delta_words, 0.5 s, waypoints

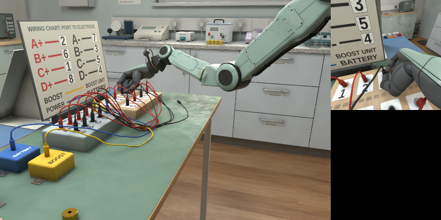R -186 318 1225, -45 77 -44, -68 2 73, 0, tips 23 43 128, 25 68 130, 8 54 76, -13 52 67. Base. Camera 1084, 0 30 95, 100 -1 0

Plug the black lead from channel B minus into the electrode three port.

R left 1 up 6 near 1 tipaway 6 tipright 5 open 6t500496500i499506500m500499505r500499504 B500501500
